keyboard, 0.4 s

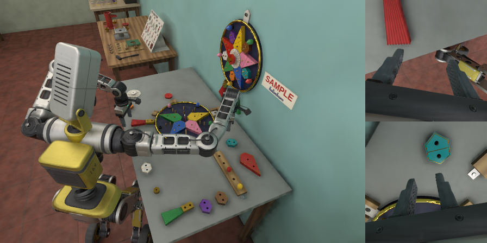R 246 801 776, 6 100 -2, -25 0 -97, 31. L -314 806 835, 0 100 0, -21 0 -98, 70. Base. Camera 900, 0 70 71, 100 0 0

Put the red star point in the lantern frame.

R> d58 f30 s105 i1 e28 j2
